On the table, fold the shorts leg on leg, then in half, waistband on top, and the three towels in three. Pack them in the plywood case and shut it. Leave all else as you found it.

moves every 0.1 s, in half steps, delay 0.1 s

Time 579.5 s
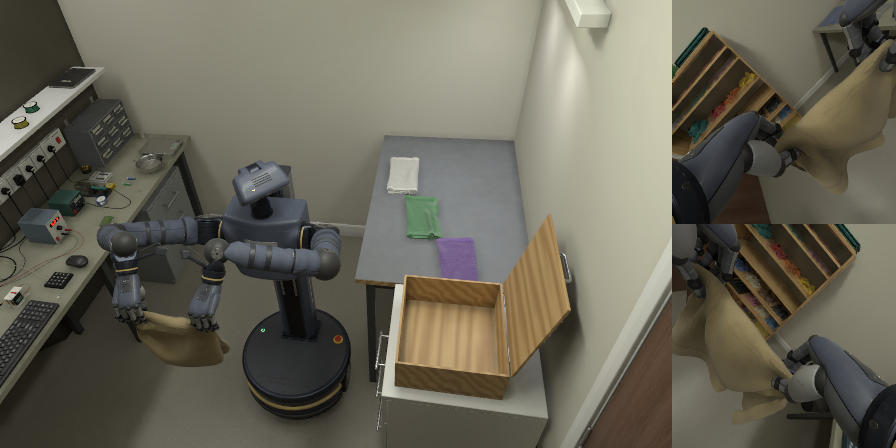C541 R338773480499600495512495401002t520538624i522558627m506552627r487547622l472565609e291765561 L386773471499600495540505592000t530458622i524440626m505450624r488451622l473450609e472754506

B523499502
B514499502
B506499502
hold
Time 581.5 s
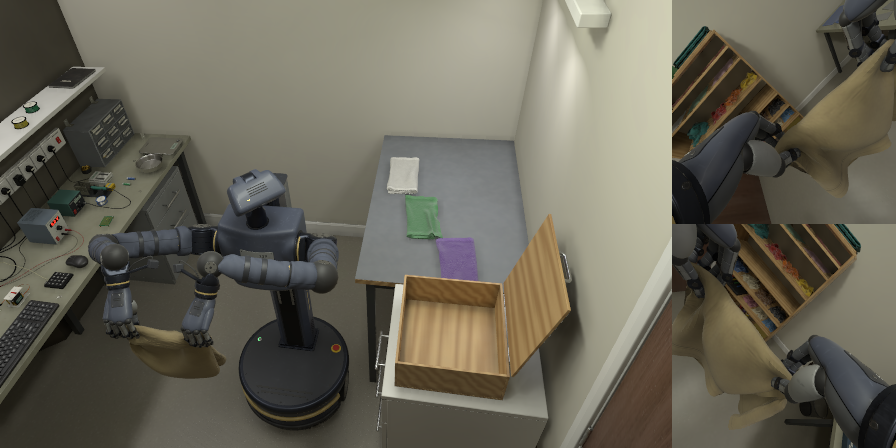C541 R336773469499600495512495401002t520538624i522558627m506552627r487547622l472565609e289765550 L385773460499600495539505592000t530458622i524440626m505450624r488451622l473450609e471754496

hold
hold
hold
hold
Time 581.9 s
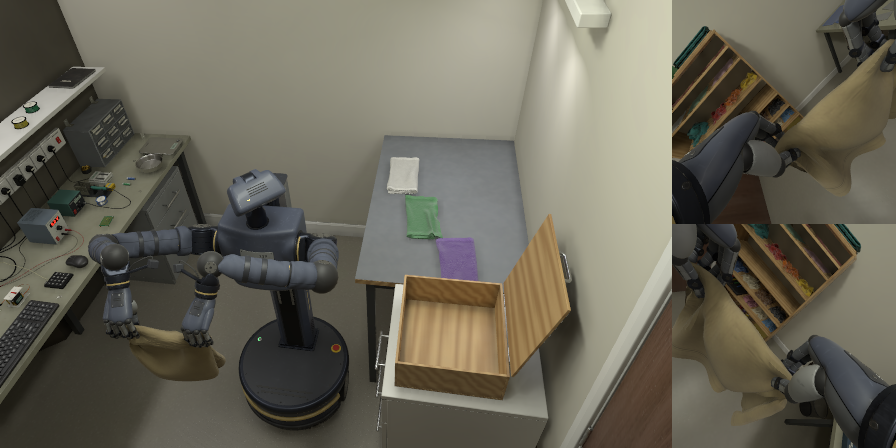C541 R336773469499600495512495401002t520538624i522558627m506552627r487547622l472565609e289765550 L385773460499600495539505592000t530458622i524440626m505450624r488451622l473450609e471754496

hold
hold
hold
hold
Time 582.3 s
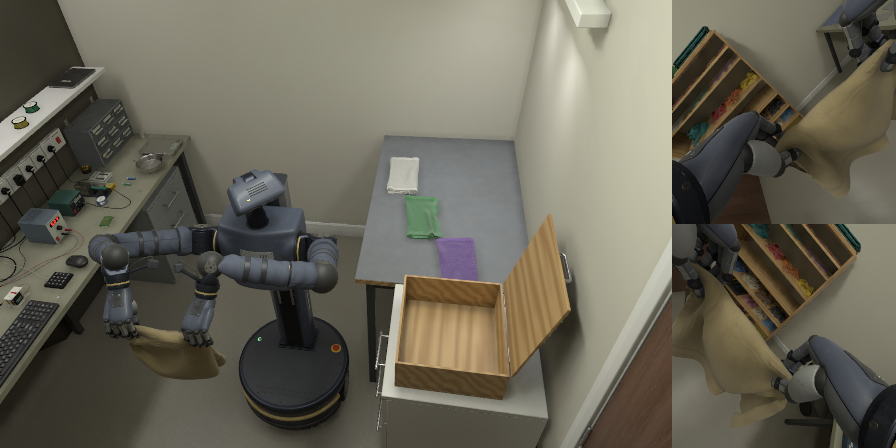C541 R336773469499600495512495401002t520538624i522558627m506552627r487547622l472565609e289765550 L385773460499600495539505592000t530458622i524440626m505450624r488451622l473450609e471754496

hold
hold
hold
hold
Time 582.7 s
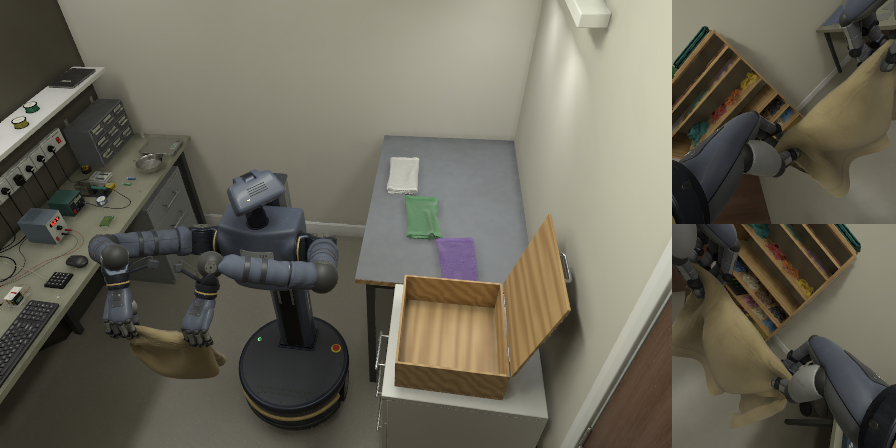C541 R336773469499600495512495401002t520538624i522558627m506552627r487547622l472565609e289765550 L385773460499600495539505592000t530458622i524440626m505450624r488451622l473450609e471754496

hold
hold
hold
hold
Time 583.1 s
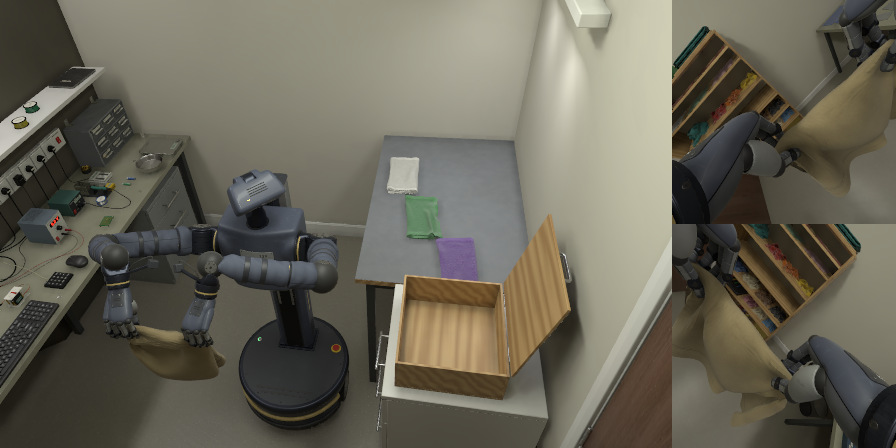C541 R336773469499600495512495401002t520538624i522558627m506552627r487547622l472565609e289765550 L385773460499600495539505592000t530458622i524440626m505450624r488451622l473450609e471754496

hold
hold
hold
hold
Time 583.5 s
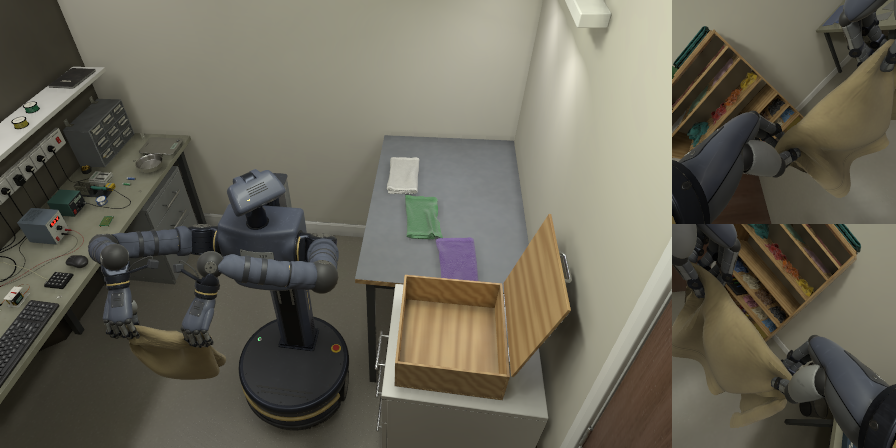C541 R336773469499600495512495401002t520538624i522558627m506552627r487547622l472565609e289765550 L385773460499600495539505592000t530458622i524440626m505450624r488451622l473450609e471754496

hold
hold
B500500502
B501500507
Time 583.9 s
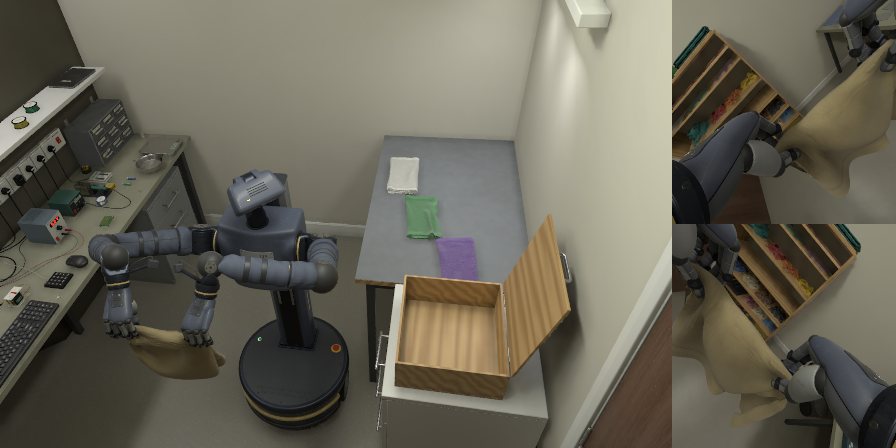C541 R336773469499600495512495401002t520538624i522558627m506552627r487547622l472565609e289765550 L385773460499600495539505592000t530458622i524440626m505450624r488451622l473450609e471754496

B502500514
B503500521
R504500498 B504500528
B505500534
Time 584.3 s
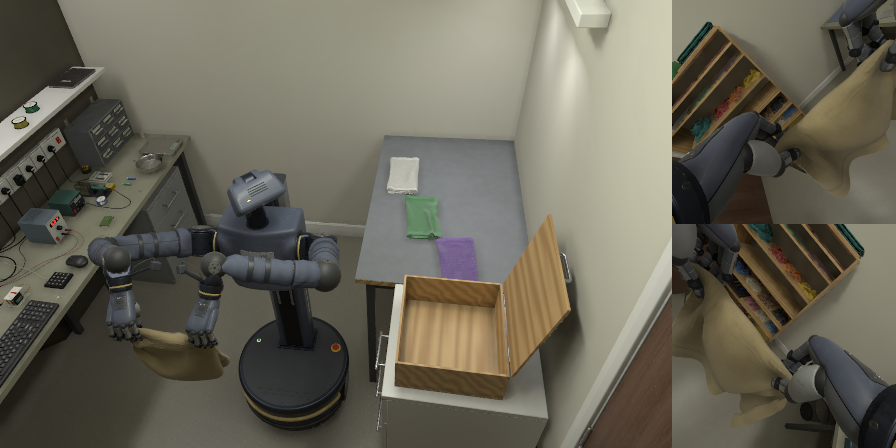C541 R340773466499600495516495401002t520538624i522558627m506552627r487547622l472565609e291765545 L389773459499600495536505593000t530458622i524440626m505450624r488451622l473450609e474754497

L504498500 B506500541
R503498501 B506500547
B507500552
B508500557
